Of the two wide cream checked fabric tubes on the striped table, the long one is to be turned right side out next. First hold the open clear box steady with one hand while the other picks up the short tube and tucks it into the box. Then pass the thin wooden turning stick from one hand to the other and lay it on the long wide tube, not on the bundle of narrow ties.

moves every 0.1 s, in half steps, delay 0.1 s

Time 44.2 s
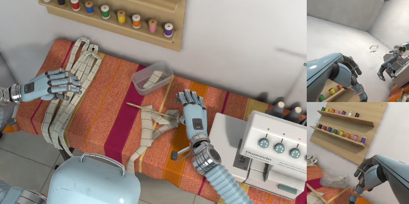C560 R532800409467583545498451587060t516551628i525627627m507627627r489628622l473630606e589796293 L439782416573566518433574500059t516449628i525373627m507373627r489372622l473369607e368809345

R506470480525488515500
R506480484518492511500
R504488489512494508500
R502492495
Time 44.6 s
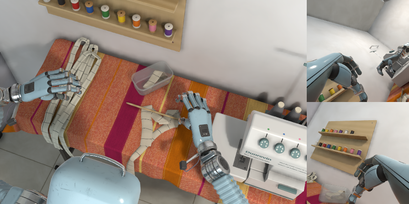C560 R533795406457573553497440580060t516551628i525627627m507627627r489628622l473630606e588799287 L439782416573566518433574500059t516449628i525373627m507373627r489372622l473369607e368809345

hold
R498500501
hold
hold
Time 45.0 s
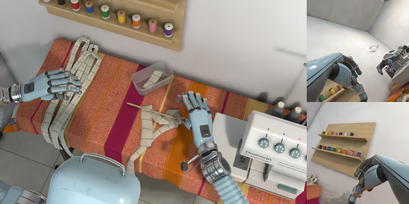C560 R533794406456572554497439579060t516551628i525627627m507627627r489628622l473630606e588799286 L439782416573566518433574500059t516449628i525373627m507373627r489372622l473369607e368809345

hold
hold
hold
hold
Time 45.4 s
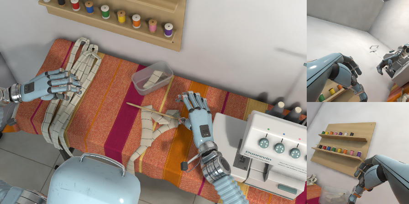C560 R533794406456572554497439579060t516551628i525627627m507627627r489628622l473630606e588799286 L439782416573566518433574500059t516449628i525373627m507373627r489372622l473369607e368809345

hold
hold
hold
hold
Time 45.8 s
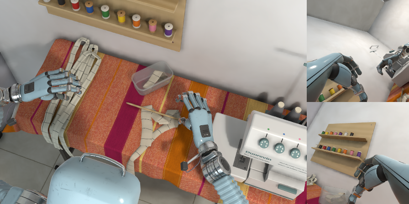C560 R533794406456572554497439579060t516551628i525627627m507627627r489628622l473630606e588799286 L439782416573566518433574500059t516449628i525373627m507373627r489372622l473369607e368809345

done
